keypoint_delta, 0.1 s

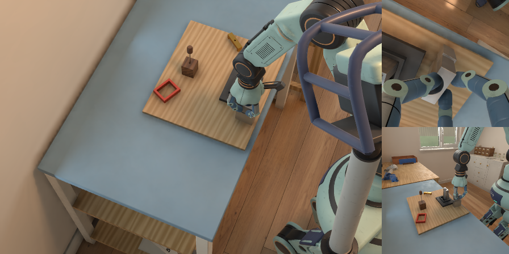R 132 1516 842, 0 100 0, -46 0 -89, 13, tips 0 -14 147, 13 8 147, -13 8 147. Base. Camera 2392, -2 89 46, 100 2 0

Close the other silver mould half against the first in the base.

R500500500496500493504500508t500504500i495497500m505497500
